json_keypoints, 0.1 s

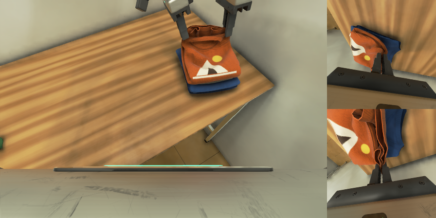R 545 -206 925, -17 -18 -97, 96 20 -21, 7. L 526 -65 930, -12 -37 -92, 96 20 -20, 5. Base. Head 0 63. Camera 103 0 1242, 45 0 -89, 0 -100 0
{"right": {"points": [566.0, -185.0, 1041.2, 532.6, -208.9, 927.6, 558.2, -203.4, 922.1]}, "left": {"points": [539.9, -20.0, 1040.0, 538.0, -62.2, 927.0, 513.6, -67.4, 932.2]}, "base": [0.0, 0.0, 0.000], "head": [0.000, 1.101]}

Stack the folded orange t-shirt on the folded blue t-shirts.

{"right": {"points": [574.7, -184.6, 1022.8, 542.9, -208.5, 908.9, 566.1, -203.5, 904.0]}, "left": {"points": [548.7, -18.9, 1019.4, 546.7, -61.2, 906.5, 523.1, -66.2, 911.4]}, "base": [0.0, 0.1, 0.000]}
